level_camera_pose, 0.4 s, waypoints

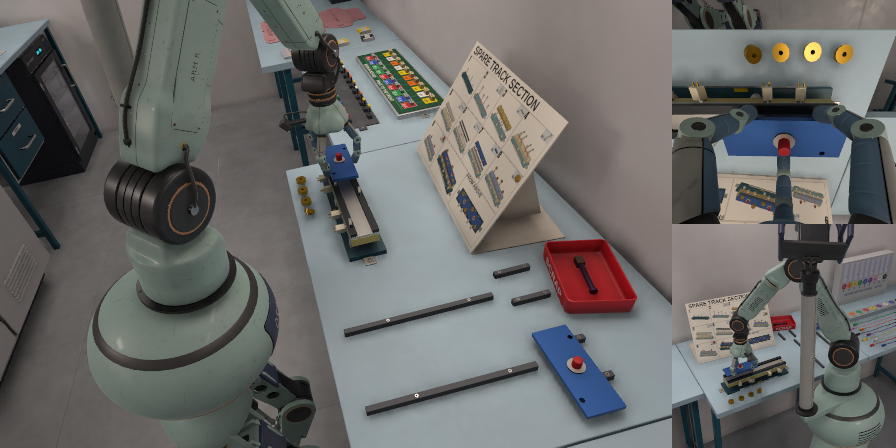R -82 576 932, 1 100 -1, 31 0 95, 74, tips 0 -43 146, 37 24 146, -42 24 150. Base. Camera 677, -8 63 77, 99 13 0
R480644483501600499531500595074t500500500i500500500m500500500 B500500500

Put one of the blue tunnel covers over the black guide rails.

R479644483503600500530499595059t500506499i490500498m517491497
